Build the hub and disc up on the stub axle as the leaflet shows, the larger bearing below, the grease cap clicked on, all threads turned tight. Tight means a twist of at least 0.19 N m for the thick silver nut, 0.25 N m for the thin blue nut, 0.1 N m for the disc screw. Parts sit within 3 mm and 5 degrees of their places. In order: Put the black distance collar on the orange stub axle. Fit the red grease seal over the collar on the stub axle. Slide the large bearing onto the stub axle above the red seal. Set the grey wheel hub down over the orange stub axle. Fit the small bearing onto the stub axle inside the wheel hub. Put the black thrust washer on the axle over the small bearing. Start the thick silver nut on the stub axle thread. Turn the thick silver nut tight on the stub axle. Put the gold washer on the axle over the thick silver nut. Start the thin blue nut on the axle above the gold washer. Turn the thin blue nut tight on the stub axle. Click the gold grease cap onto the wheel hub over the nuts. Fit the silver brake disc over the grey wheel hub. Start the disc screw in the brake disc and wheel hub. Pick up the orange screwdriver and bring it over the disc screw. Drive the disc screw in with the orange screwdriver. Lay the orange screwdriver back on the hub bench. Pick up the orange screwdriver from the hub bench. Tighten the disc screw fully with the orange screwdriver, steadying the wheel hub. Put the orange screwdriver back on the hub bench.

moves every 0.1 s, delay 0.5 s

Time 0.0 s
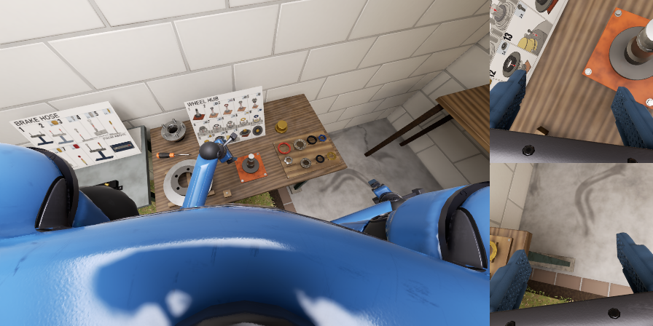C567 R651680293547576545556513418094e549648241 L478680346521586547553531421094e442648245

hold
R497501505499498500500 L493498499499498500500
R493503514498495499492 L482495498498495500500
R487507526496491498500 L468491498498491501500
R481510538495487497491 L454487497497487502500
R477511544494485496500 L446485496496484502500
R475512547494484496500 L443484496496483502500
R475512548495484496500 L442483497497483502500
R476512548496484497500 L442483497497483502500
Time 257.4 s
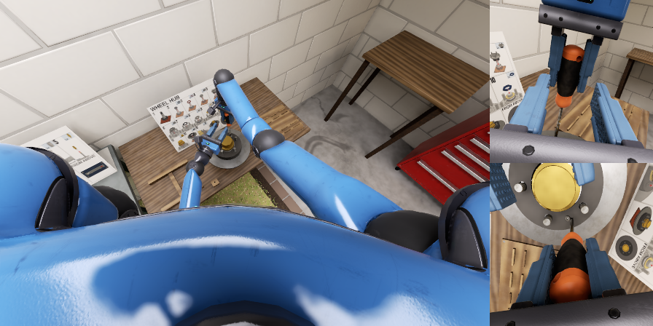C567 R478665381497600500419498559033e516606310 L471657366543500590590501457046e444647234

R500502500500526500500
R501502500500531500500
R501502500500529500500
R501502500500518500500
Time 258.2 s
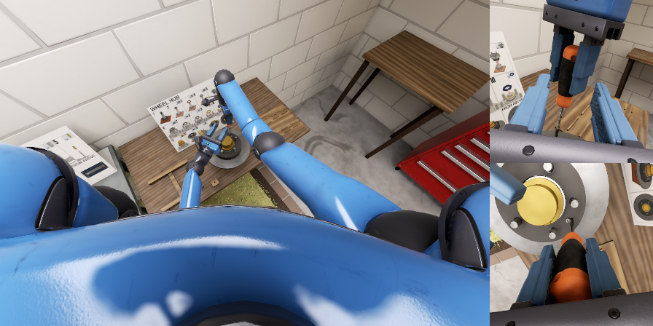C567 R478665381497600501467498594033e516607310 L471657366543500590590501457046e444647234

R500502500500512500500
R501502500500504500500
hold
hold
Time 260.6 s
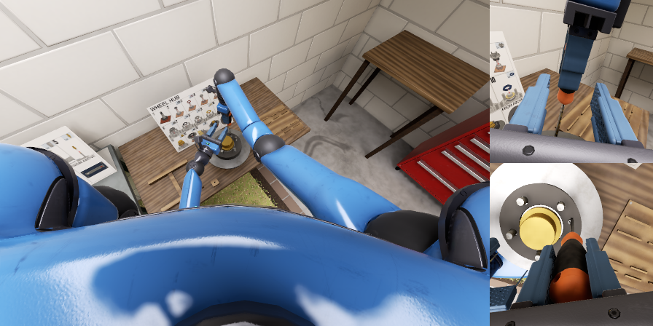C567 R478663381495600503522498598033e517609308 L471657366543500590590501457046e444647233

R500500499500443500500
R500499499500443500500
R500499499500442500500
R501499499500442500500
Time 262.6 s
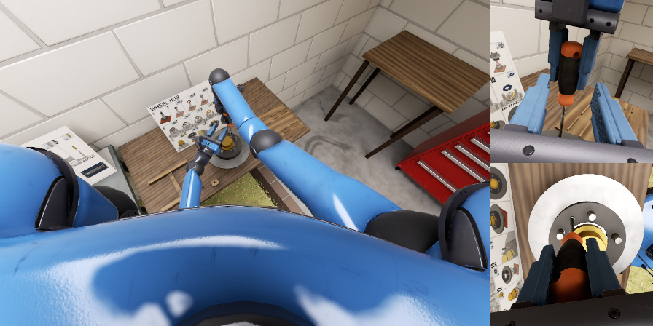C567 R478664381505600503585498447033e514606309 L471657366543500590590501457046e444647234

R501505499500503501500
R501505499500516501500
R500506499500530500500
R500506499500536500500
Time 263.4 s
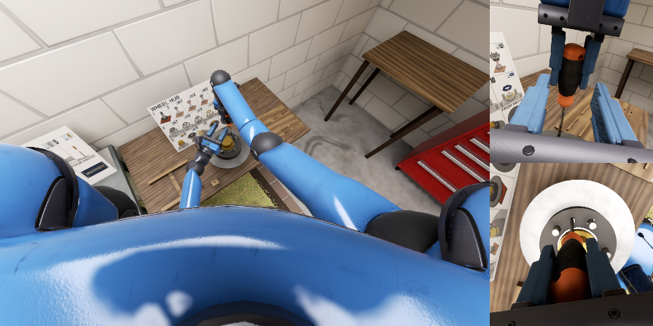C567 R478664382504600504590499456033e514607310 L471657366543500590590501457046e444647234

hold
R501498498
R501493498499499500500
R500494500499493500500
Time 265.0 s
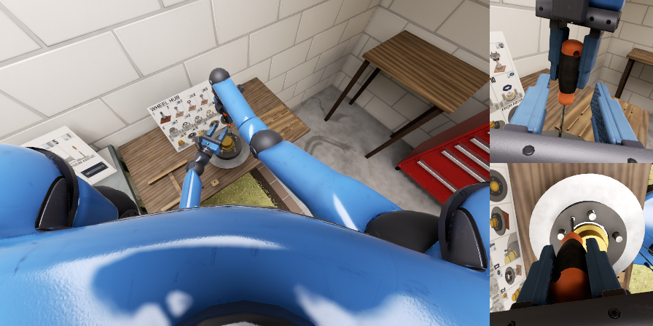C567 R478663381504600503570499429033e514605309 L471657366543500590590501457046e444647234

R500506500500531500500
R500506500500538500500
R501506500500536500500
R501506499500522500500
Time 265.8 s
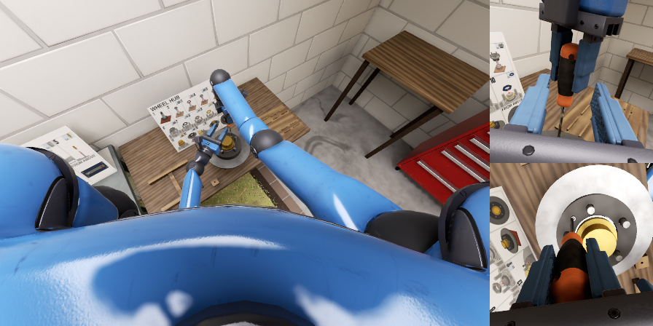C567 R478664381504600502531500405033e514604311 L471657366543500590590501457046e444647234

R501503500500518501500
R500501501501513500500
hold
hold
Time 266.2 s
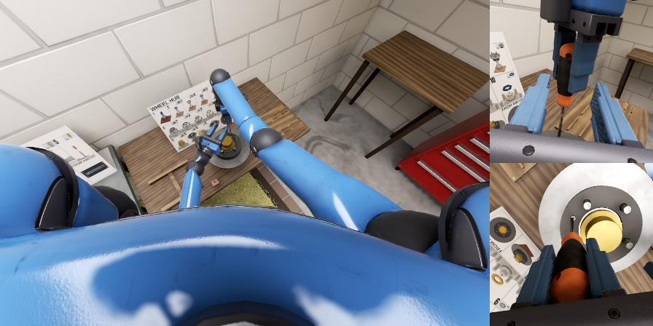C567 R478664381504600501519500402033e514604311 L471657366543500590590501457046e444647234

hold
R500502501500512500500
R500502501500522500500
R500502500500516500500
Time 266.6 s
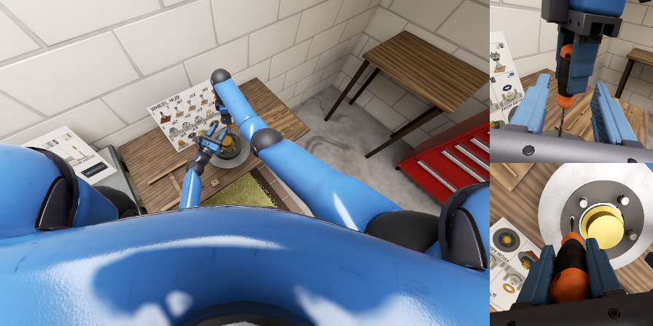C567 R478665381504600500502500400033e514604311 L471657366543500590590501457046e444647234

hold
hold
R500502500500515500500
R500502500500528500500
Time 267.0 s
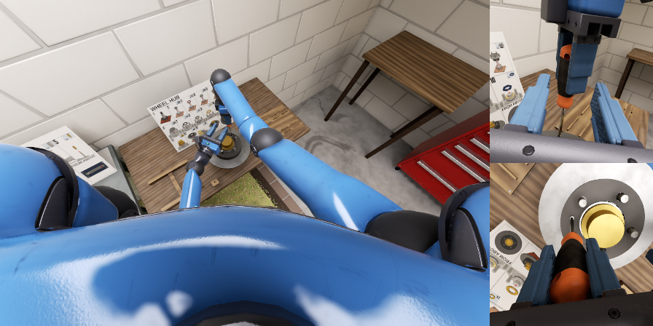C567 R478665381504600499489500401033e514603312 L471657366543500590590501457046e444647234

R500502500500520500500
R500502500500507501500
hold
hold
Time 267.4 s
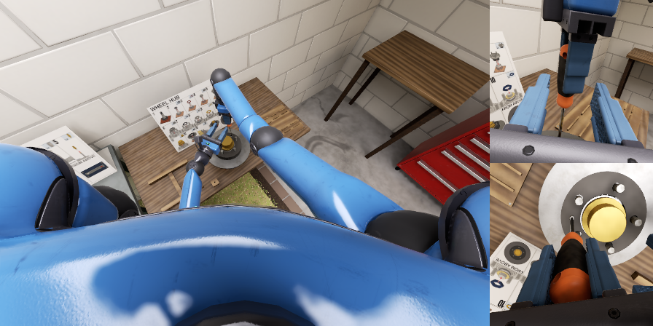C567 R478665381504600499477500403033e514602312 L471657366543500590590501457046e444647234

R499502500500524500500
R499502500500545500500
R500502500500532500500
R500501500500511501500
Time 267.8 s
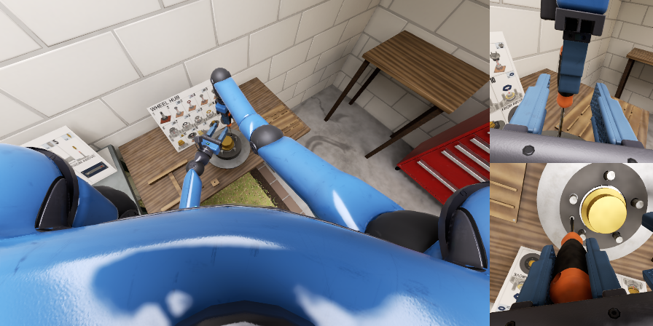C567 R478665381503600498454500411033e514602312 L471657366543500590590501457046e444647234

hold
hold
R499496500500499501500
R499490500500492501500
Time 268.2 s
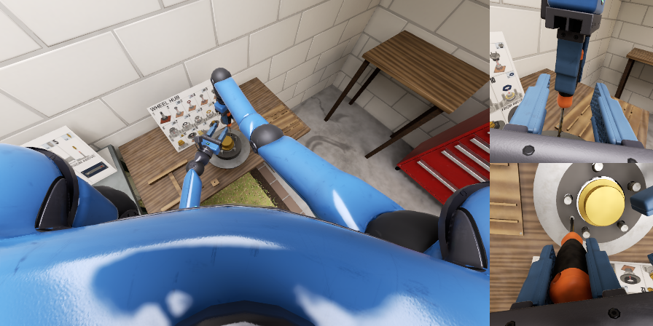C567 R478665381503600497424500435033e514601312 L471657366543500590590501457046e444647234

R499483500500474500500
R501482500500457500500
R501485499500450500500
R501489499500449500500
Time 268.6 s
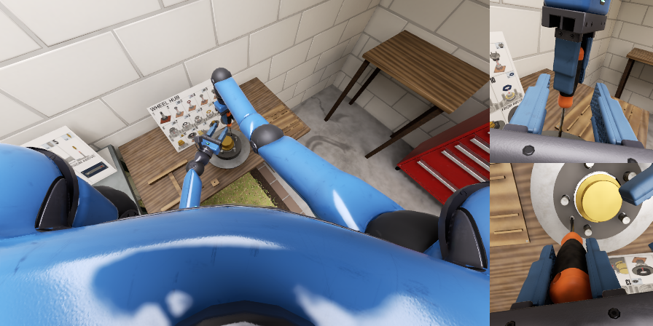C567 R478665381503600497422500437033e514602312 L471657366543500590590501457046e444647234

R500491500500449500500
R499491500500449500500
R499491500501449500500
R500491500501449500500
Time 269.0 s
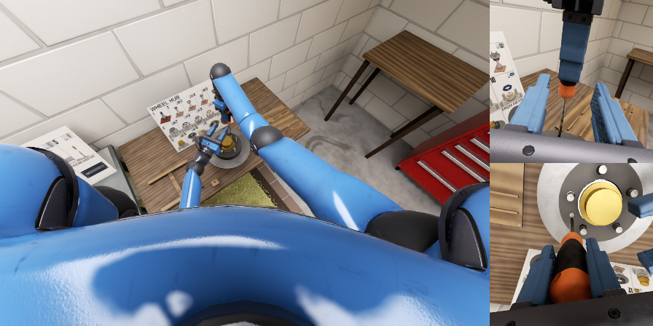C567 R478659381503600498451500413033e514603311 L471657366543500590590501457046e444647233

R499491500500449499500
R498491500500452499500 L501499501
R498494500500470500500 L504500509
L508500517
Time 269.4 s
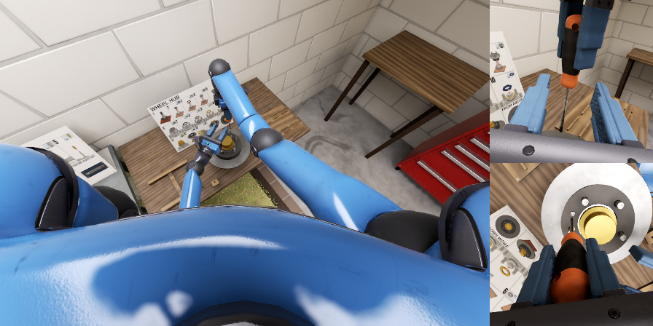C567 R478654381503600502536500407033e514605310 L471657366543500590590501457046e444647234

L511500524
R500500501500500500500 L513500527
L512500525
L509500519500500500460
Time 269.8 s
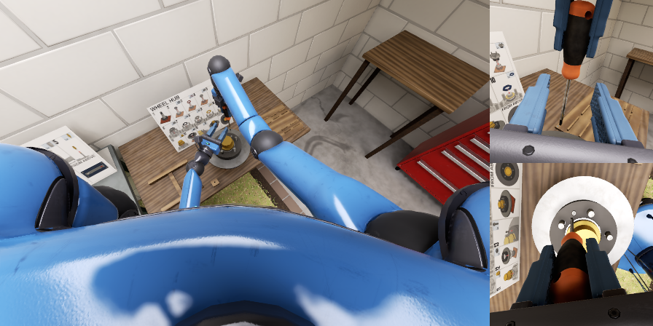C567 R478651381502600504589500454033e514606310 L471657367543500590590501457046e444647236

L504500510500500500460
L502500502500500500460
L500499499500500500462
R500499499
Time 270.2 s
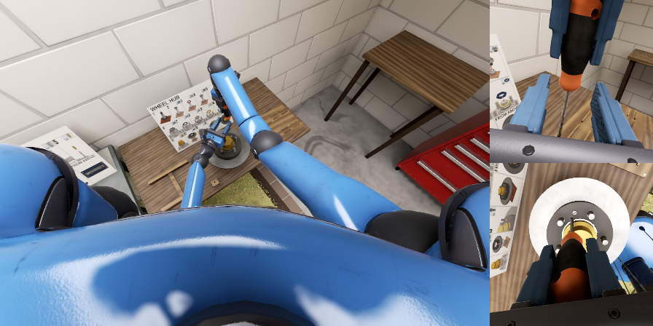C567 R478651381502600504590500457033e514606309 L476657377543500590590501457046e444648246

hold
hold
hold
hold
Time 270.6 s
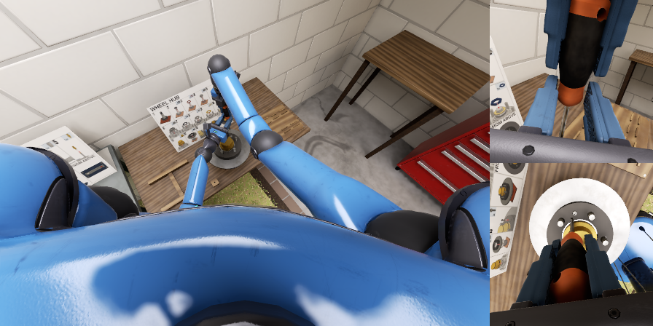C567 R478651381502600504590500457033e514606309 L478657381543500590590501457027e444648249

hold
R500500500500500500527
hold
R500499500
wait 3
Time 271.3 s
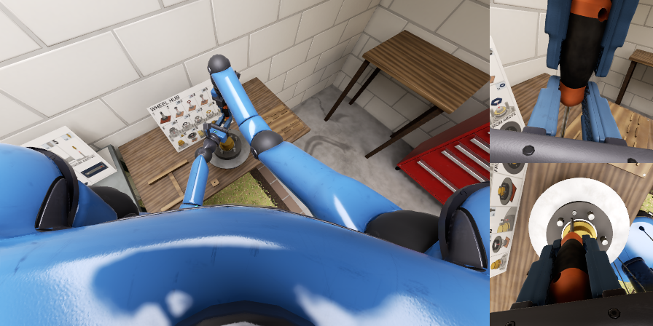C567 R478651381502600504590500457033e514606309 L478657381543500590590501457026e444648249

hold
hold
hold
hold
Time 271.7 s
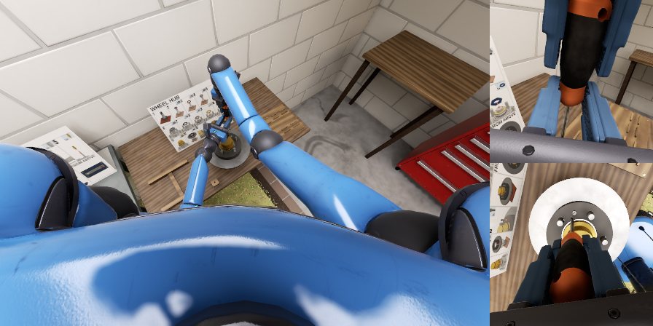C567 R478651381502600504590500457044e514606309 L478657381543500590590501457026e444648249

R503491505 L496498490
R508482510 L490497481500500502500
R522482505503504500500 L478501478502499513500
R536490495507507500500 L467506480504499525500
R546500485509510500500 L461511485504500535500
R551508478509512500500 L458514490504501540500
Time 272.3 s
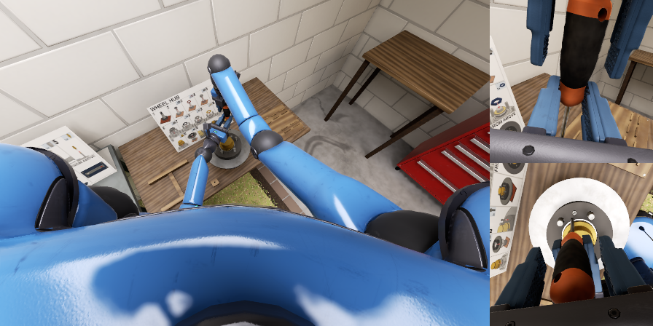C567 R478650381502600504590500457060e514606309 L478657381543500590590501457026e444648249

R552513475509512500500 L457516492504502542500
R552513474510512500500 L457517492503504542500
R552513474510512501500 L456516492502506542500
R551512474510511501500 L456516492502508542500
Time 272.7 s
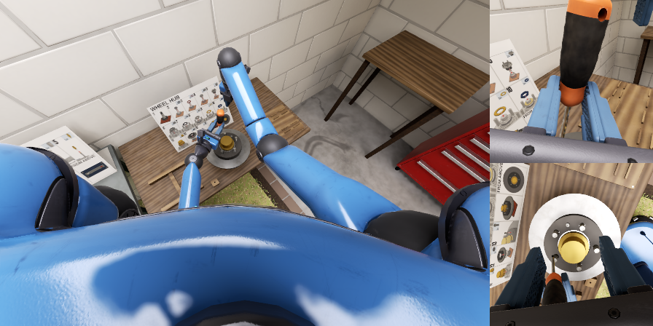C567 R492644381502599513586504449060e522615306 L464660371541511591584533458026e445648239

R552512474509512501500 L457516491501511541500
R552512474508512502500 L457516491500512540500
R551512474506512502500 L457517491499514540500
R551512473505512502500 L458519491498516540500
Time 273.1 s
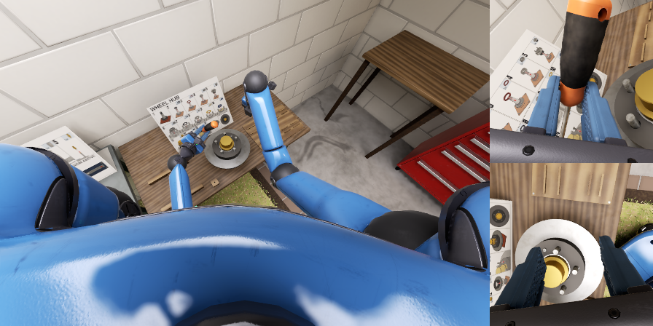C567 R512649371504597525576513437060e532630293 L447666368535527590551575458026e447647238

R551513473504511501500 L458520492497518538500
R550513473502512501500 L459522492497519537500
R550512473501512502500 L459523492496520537500
R551512473501512502500 L460523492495521537500
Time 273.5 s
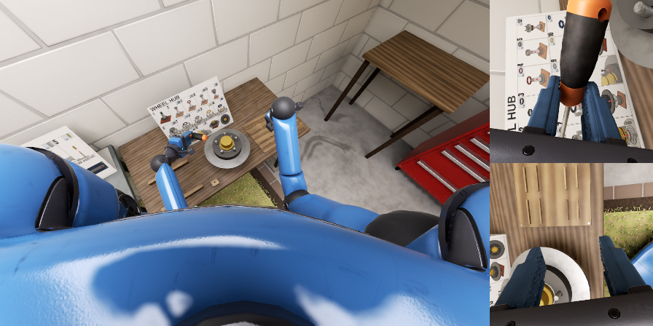C567 R538655358508592538562525425060e546644270 L425674364526547584481588456026e448648244

R551512472501512501500 L461524491494522536500
R551512473501512501500 L462526490493524534500
R550512473501512502500 L462526491492526532500
R547512475501512502500 L461526491491527532500
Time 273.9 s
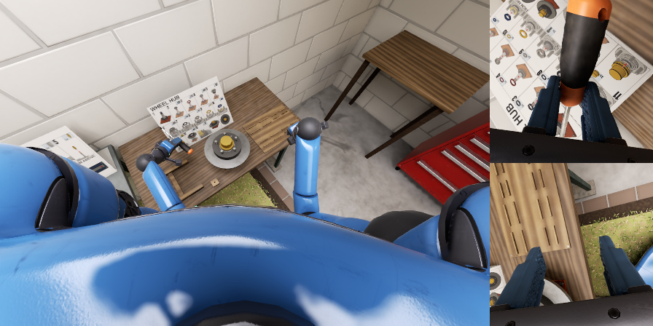C567 R560661345511591540546531417060e552648253 L407684360517563576426559468026e444649251

R536509481500509501500 L462526491489528531500
R524506487500506500500 L463526491488529529500
R513503493 L462526490487530527500
R504501498 L462526490487531525500
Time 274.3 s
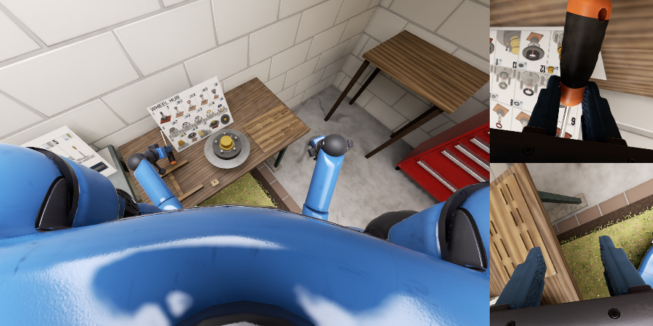C567 R582666333516591539529534411060e551649242 L390696356507576565400510499026e438648258

L462526490486532524500
L463525490485532522500
L467524491486529519500
L473524493488524515500
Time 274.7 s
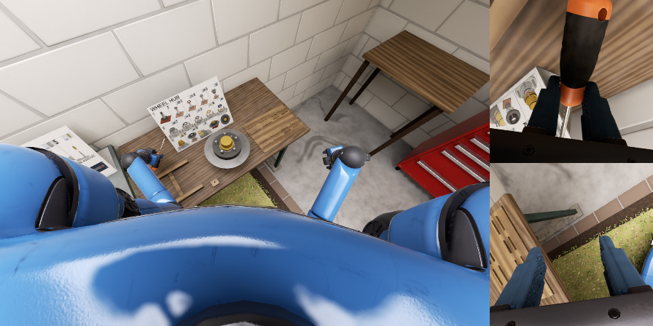C567 R594669326518591538520535408060e550648239 L373708352496587550415471544026e430646266

L485520496493514508500
L495515498497505503500
L499508499
hold
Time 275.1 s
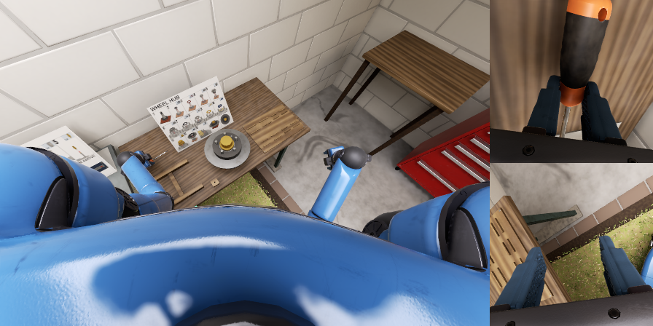C567 R594669326519591538520534408060e550648239 L356720348486593535457463582026e420642275

hold
hold
L500500500500500500514
hold
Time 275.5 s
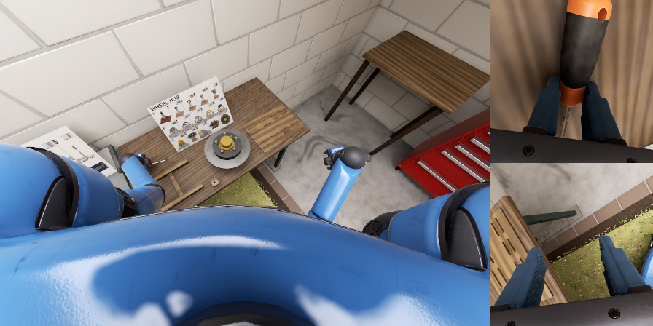C567 R594669326519591538520534408060e550648239 L352727347484594530472466590026e415639279

hold
hold
L502502498
hold
hold
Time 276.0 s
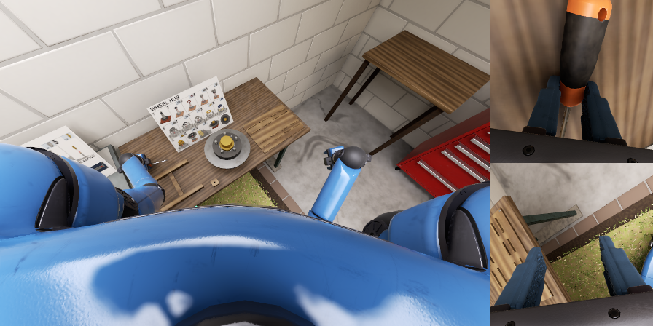C567 R594669326519591538520534408060e550648239 L352727347483594531472466590031e415639279

L503494495
L505484492
L507473490
L511466486
L517463482
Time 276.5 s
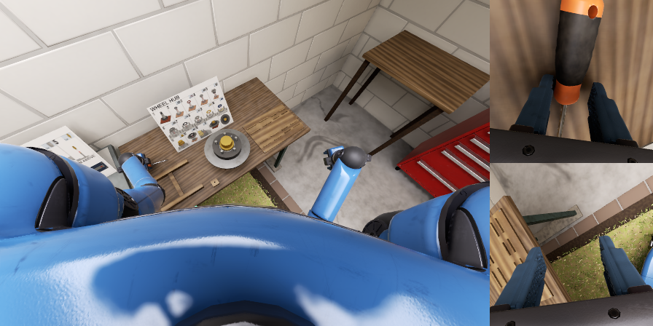C567 R594669326519591538520534408060e550648239 L352726348483594531472465589040e415639279

L522462479
L525463478
L525463477
L524464478
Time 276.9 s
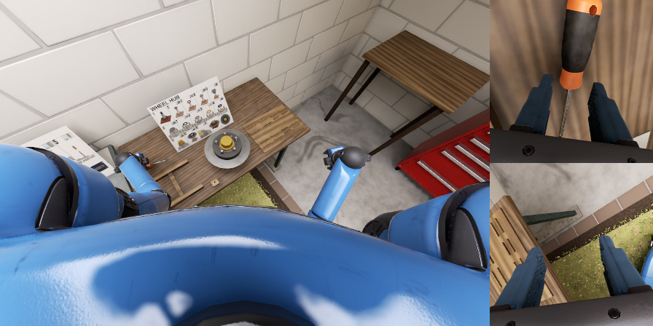C567 R594669326519591538520534408060e550648239 L355715343483594530472466590040e422643272

L522467480
L517476485
L511484490
L505492495
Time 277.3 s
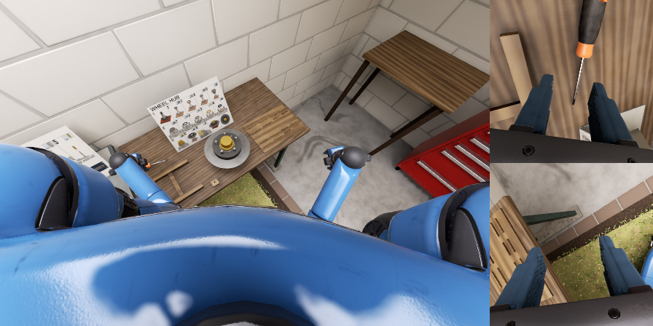C567 R594669326519591538520534408060e550648239 L364701334483594530472466590040e431647264

hold
hold
hold
hold
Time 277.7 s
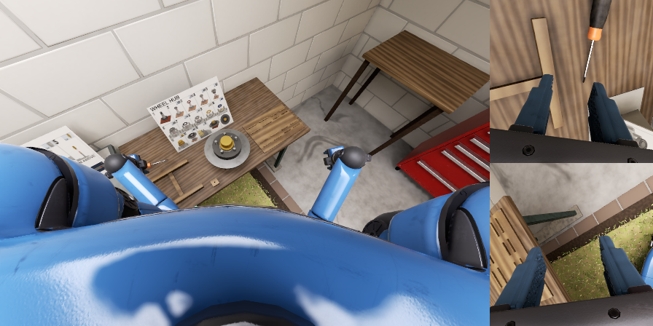C567 R594669326519591538520534408060e550648239 L372688327483594530472466590040e439648256

L505490502502502502497
L511479505503504503494
L518466507504506505500
L523456509505508508490
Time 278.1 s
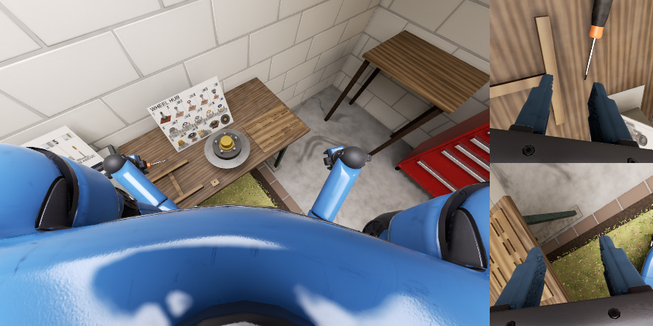C567 R594669326519591538520534408060e550648239 L373687326483594530472466590040e441648255

L527451510505510509500
L529451511505510508500
L534455513504510507500
L539461514503511507500
